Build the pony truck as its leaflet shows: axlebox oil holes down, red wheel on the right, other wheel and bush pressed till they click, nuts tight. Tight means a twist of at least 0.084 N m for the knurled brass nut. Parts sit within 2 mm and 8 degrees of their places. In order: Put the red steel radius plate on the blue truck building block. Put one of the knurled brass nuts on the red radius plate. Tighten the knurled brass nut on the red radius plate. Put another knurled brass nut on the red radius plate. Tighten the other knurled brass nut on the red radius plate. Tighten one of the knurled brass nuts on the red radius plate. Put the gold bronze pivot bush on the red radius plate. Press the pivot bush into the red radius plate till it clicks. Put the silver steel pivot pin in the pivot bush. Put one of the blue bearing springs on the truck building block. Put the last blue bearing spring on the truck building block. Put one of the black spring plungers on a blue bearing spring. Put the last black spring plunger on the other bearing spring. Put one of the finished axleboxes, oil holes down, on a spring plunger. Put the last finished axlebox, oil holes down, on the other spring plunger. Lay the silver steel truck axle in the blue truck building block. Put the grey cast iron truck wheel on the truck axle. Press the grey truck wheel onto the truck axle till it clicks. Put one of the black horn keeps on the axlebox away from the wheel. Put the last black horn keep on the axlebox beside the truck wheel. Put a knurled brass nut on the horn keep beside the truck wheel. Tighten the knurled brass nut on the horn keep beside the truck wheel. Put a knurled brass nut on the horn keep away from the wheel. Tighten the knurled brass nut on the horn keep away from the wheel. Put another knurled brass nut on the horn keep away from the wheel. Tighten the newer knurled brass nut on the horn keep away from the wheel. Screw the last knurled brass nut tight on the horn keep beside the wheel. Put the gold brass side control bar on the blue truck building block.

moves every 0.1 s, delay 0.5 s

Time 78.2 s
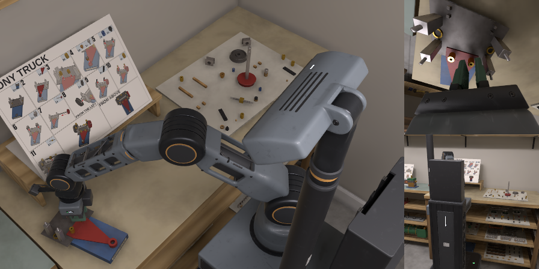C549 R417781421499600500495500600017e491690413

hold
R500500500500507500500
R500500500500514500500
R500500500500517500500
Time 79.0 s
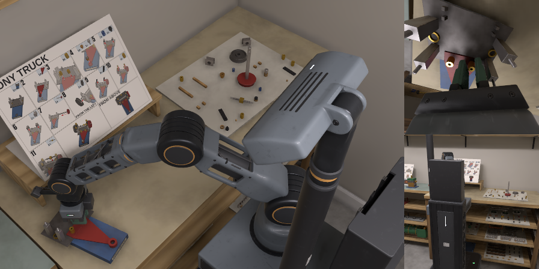C549 R417785420499600500501500600017e490692413

R514499495
R513500500
R505500505
R486500509
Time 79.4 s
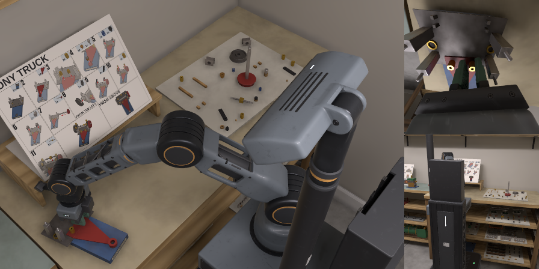C549 R417785420499600501520500598017e490692413

R472500507
R475500502
R492500495
R515500491
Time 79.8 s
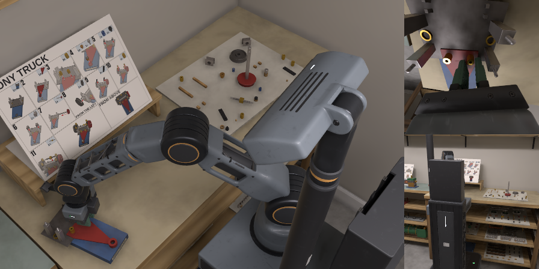C549 R421784420499600501520499598017e492689413

R529500492
R524500497
R510499504
R486500509
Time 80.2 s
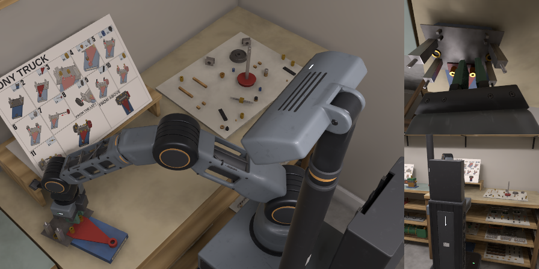C549 R413785421500600500519500598017e488695414

R472500508
R478500505
R493501500
R507500496
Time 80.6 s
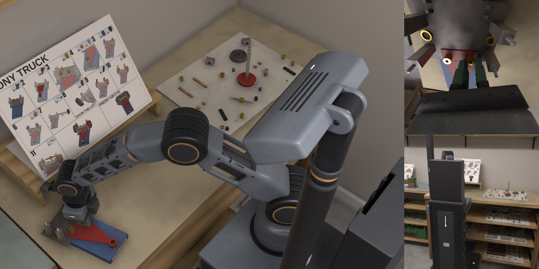C549 R421784419499600501519500598017e492689413

R512500496
R509499498
hold
hold
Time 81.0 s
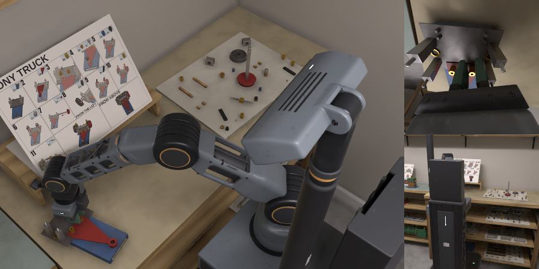C549 R413785421500600500519500598017e488694414

hold
R501500500
hold
hold
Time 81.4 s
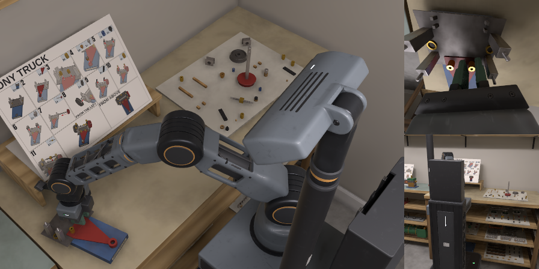C549 R417784420499600500519500598017e490692413

hold
R500500500500497500500
R500500500500493500500
R500500500500488500500
R500500500500485500500
R500500499500486500500
R501500499500490500484
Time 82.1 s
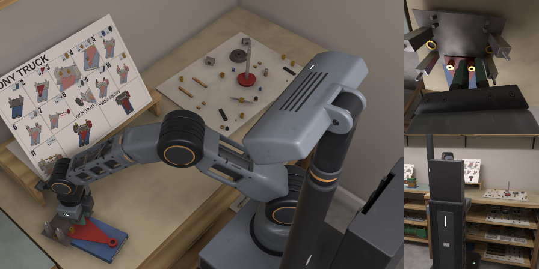C549 R417784420500600500519500598017e490692413

R501500500500495500500
hold
hold
hold
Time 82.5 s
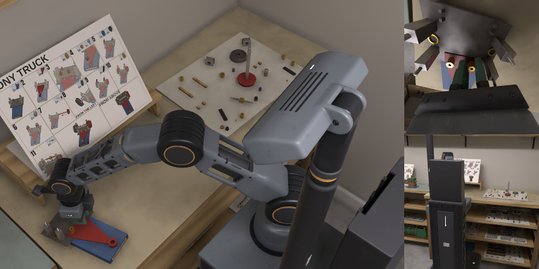C549 R417784420499600500501500600017e490692413

hold
R500500499500501500500
R500500499500504500500
R500500499500509500500
